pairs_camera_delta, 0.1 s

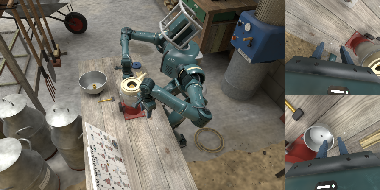R -112 -84 1503, 0 67 74, 15 -73 66, 32. L 18 96 1083, -2 67 74, -54 -63 56, 52. Base. Camera 1854, 1 -68 -74

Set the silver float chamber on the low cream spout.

R: position x=-1 y=-1 z=+0 rotation rx=-0.2 ry=-0.1 rz=+0.0 | L: position x=+4 y=+8 z=-5 rotation rx=-0.2 ry=-0.9 rz=-1.1 grip=+1 | base forward=+0 left=+0 turn_left=+0.0
